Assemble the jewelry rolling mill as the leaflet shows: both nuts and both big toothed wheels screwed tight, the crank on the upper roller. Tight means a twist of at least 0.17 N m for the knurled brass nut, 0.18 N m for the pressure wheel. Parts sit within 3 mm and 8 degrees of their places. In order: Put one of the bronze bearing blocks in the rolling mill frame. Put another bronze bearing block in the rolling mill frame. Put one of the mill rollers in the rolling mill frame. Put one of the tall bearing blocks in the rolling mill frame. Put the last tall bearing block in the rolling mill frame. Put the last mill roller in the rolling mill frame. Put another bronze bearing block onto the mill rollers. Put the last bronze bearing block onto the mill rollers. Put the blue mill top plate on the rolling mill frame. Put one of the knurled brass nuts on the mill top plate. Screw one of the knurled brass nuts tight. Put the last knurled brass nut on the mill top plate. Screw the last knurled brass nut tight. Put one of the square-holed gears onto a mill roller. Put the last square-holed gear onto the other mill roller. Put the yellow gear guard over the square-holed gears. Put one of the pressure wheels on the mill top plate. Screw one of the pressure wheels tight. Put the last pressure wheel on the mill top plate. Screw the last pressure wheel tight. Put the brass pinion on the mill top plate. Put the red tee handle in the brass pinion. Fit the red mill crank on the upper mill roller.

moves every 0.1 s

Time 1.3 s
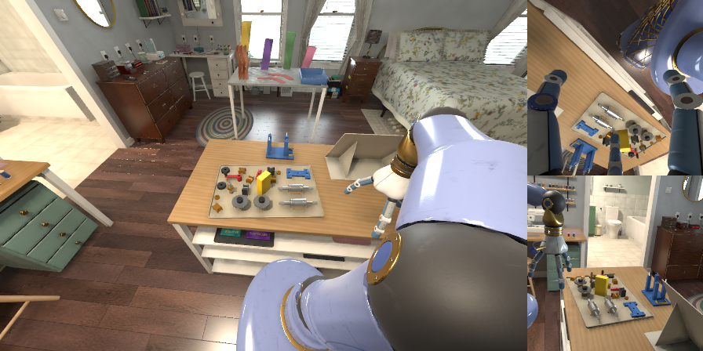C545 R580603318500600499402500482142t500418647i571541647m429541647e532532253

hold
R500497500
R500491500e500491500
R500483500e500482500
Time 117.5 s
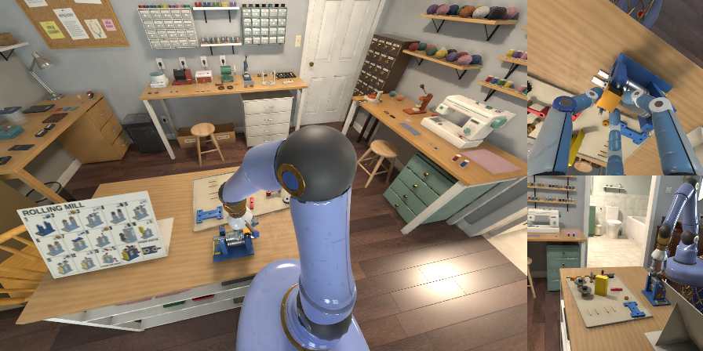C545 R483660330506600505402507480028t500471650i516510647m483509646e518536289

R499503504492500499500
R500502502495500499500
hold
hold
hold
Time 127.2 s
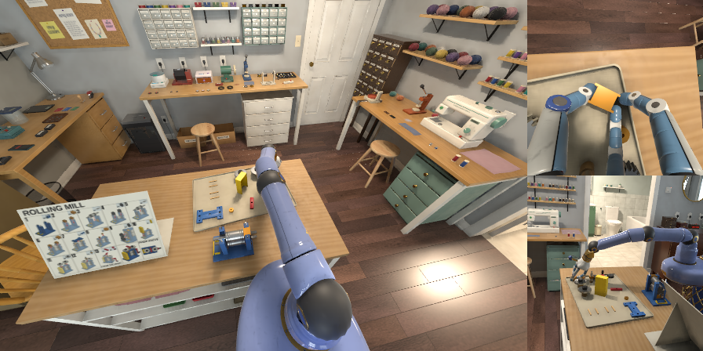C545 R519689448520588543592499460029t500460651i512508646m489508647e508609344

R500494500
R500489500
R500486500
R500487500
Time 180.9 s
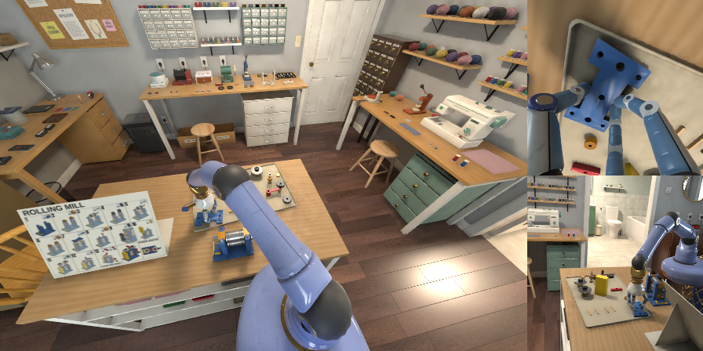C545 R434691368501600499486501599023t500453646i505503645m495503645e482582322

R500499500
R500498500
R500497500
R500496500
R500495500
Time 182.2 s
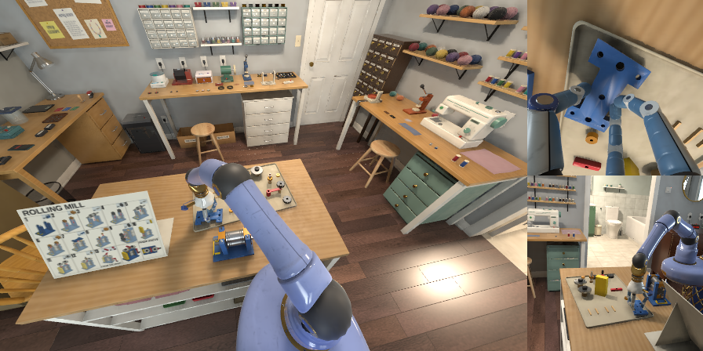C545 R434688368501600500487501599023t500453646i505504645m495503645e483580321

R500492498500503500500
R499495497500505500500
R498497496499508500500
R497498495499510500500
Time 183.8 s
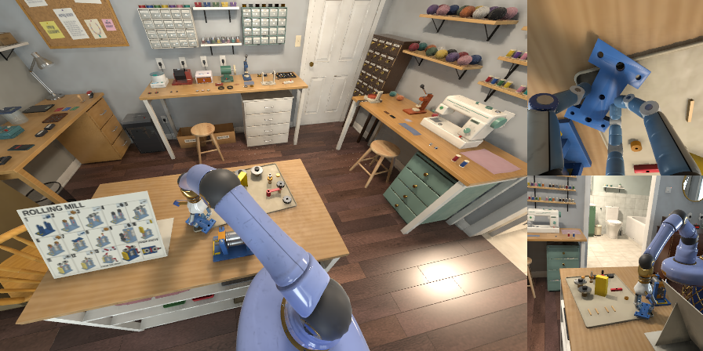C545 R429688359501600498546502589023t500453646i505504645m495503645e477579314

R500502499500501501500
hold
hold
R500500500
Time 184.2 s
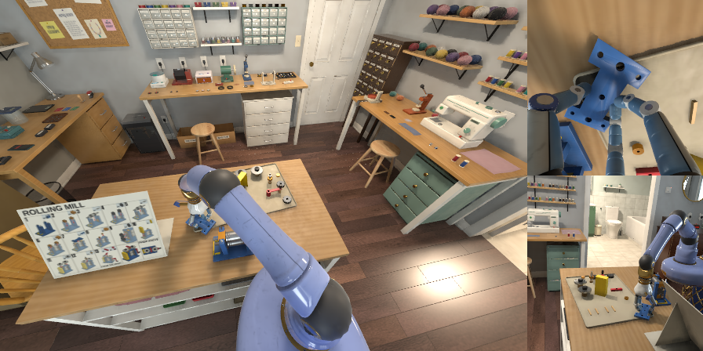C545 R429689359500600498546502589023t500453646i505504645m495503645e477579314

R500501500
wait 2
Rt500519496i480488485m520488485
Rt500514498i485491490m515491490
Rt500511499i488493493m511493493
R501501499t500508499i491494495m509494495
R500502499t500507499i493495496m507495496
R500503499t500506500i494496497m506496497
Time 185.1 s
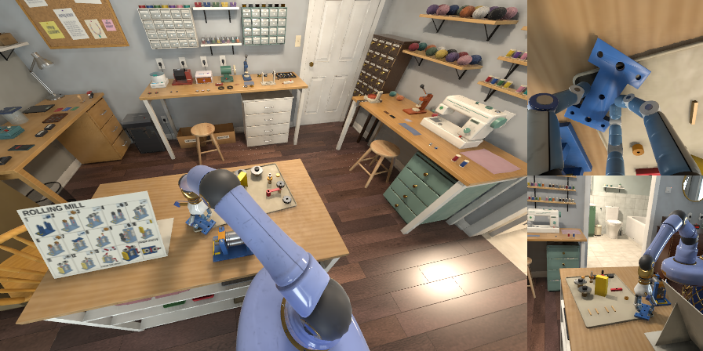C545 R429689359500600498546502589025t500452646i506504646m495504646e477579314

R500504499t500505500i495497498m505497498
R500504499t500504500i496497498m504497498
hold
Rt500503500i496497498m503497498
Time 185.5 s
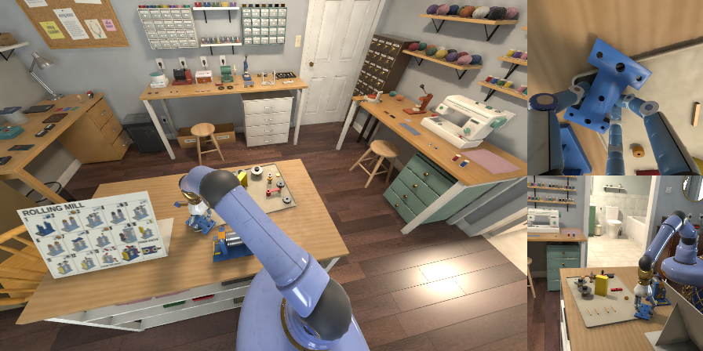C545 R429690359500600498546502589026t500452647i506504647m494504647e476580314

Ri497497498
hold
Rt500505500i495496497m505496497
Rt500513498i486491491m514491491
Rt500523495i477486482m523486482
Rt500527493i473484477m527484477
hold
R500501500t500526493i473483477m527484477
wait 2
R501490500
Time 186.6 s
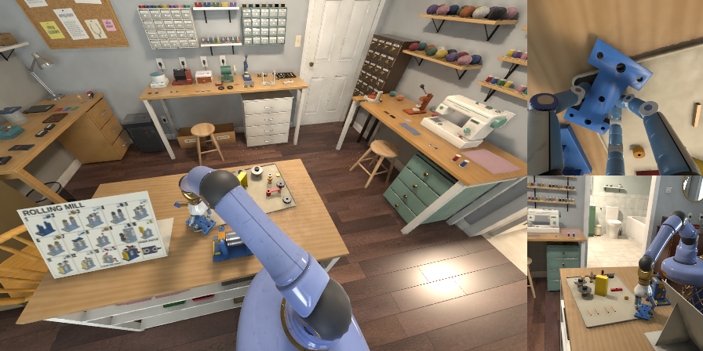C545 R429690359500600498546502589023t500454646i505504646m495504646e476580314

R500480500
R500473499
R500473499
R500483500
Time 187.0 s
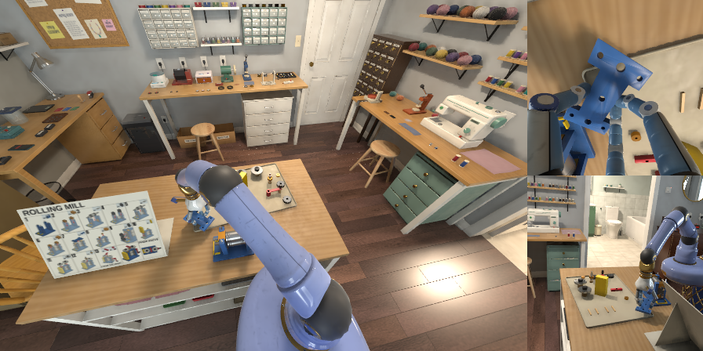C545 R429680359500600498546502589023t500454646i505504646m495504646e478574312

hold
R500498500499501500500
hold
hold
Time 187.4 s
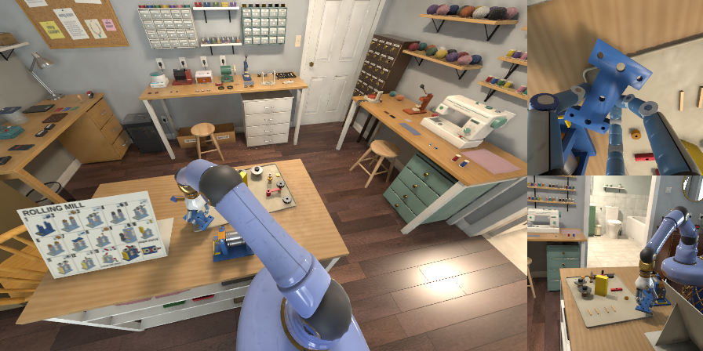C545 R429680359500600498547502588023t500454646i505504646m495504646e479574312

R501490499
R502480498499499500500
R506471496499496501500
R511467494500493500500
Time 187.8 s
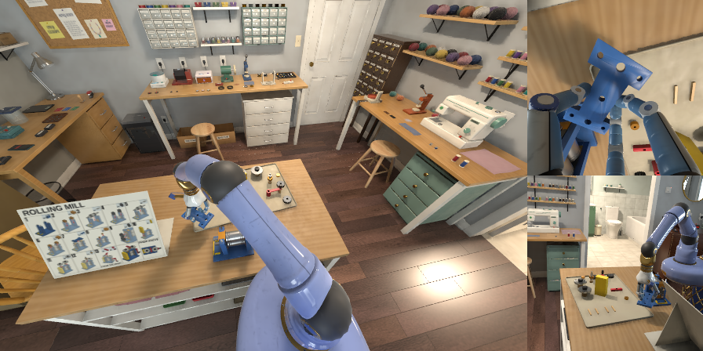C545 R430673358500600497545503589023t500454646i505504646m495504646e481570311

R516464491500490500500
R520465488500488500500
R525468486499487500500
R528472484499486500500
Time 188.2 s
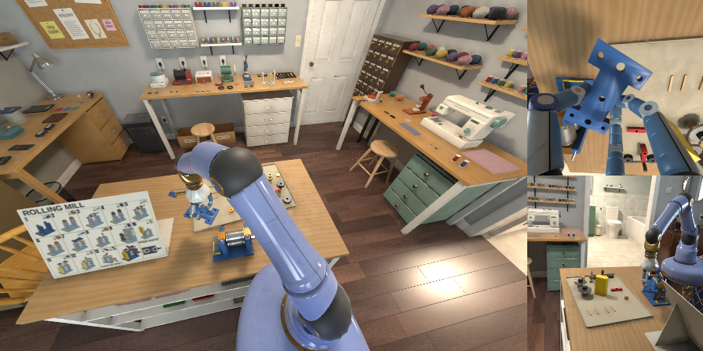C545 R440657353500600497527503596023t500454646i505504646m495504646e490557305

R530476483499485500500
R533478481499484500500
R534482481499484500500
R535486480499485500500
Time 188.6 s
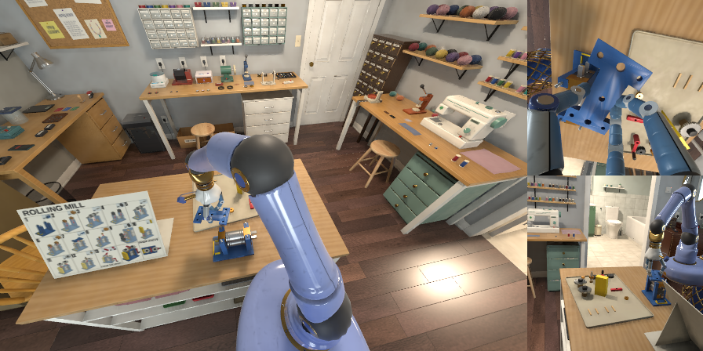C545 R452650346499600497506503600023t500454646i505504646m495504646e502545298

R535491480500486499500
R535496479500487499500
R533503480499489500500
R530510483498491500500
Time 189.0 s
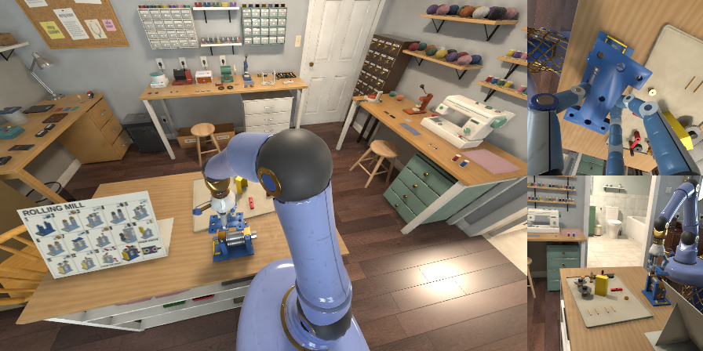C545 R467649337499600498487502599023t500454646i505504646m495504646e512538290

R520515489499494499500
R510516494
R504510497499499499500
hold
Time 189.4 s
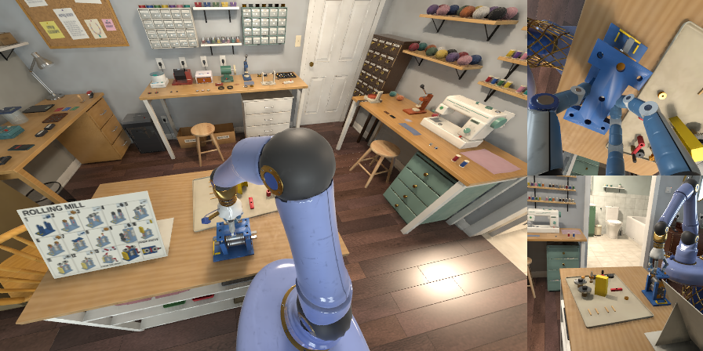C545 R473656334500600497481503598023t500454646i505504646m495504646e513538291

hold
R500498500
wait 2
R499501501
R499504501500500500500
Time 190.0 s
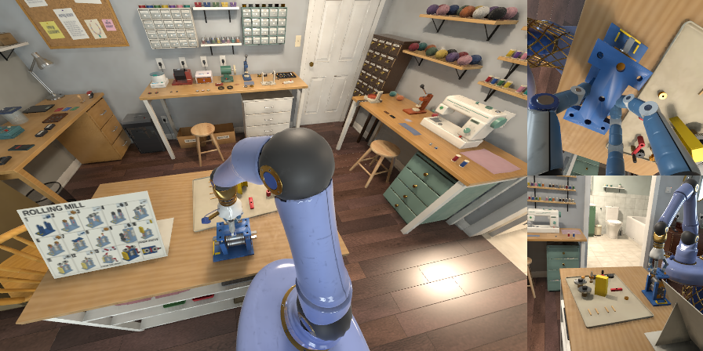C545 R472656334501600497481503598023t500454646i505504646m495504646e512539291

R499505501
R500505500
R500505500
R500505500
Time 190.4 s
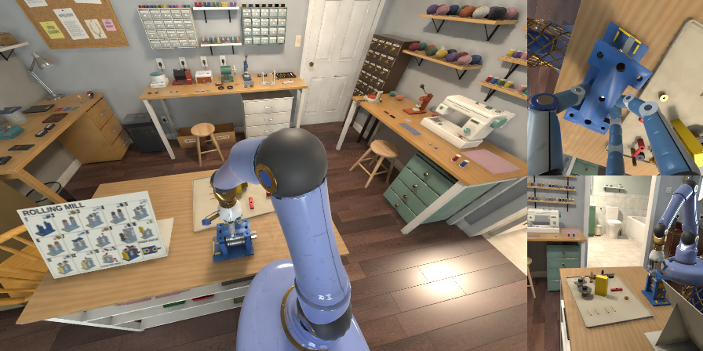C545 R472659334501600497481503598023t500454646i505504646m495504646e511540293

hold
hold
hold
hold
R500502500
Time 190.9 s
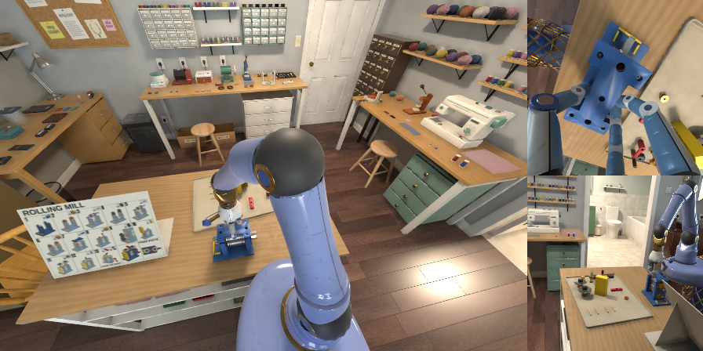C545 R472660334501600497481503598023t500454646i505504646m495504646e511540293

R500506500
R501508500
R501506499
R500502499
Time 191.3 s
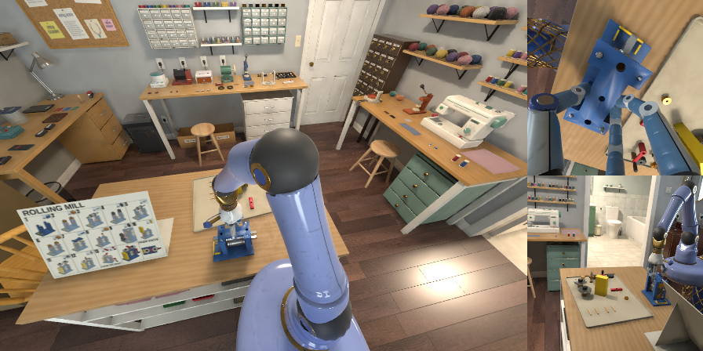C545 R472663334501600497481503598023t500454646i505504646m495504646e509541295

R500500500
hold
hold
R500501500t500487500i507503501m493503501
Rt500481499
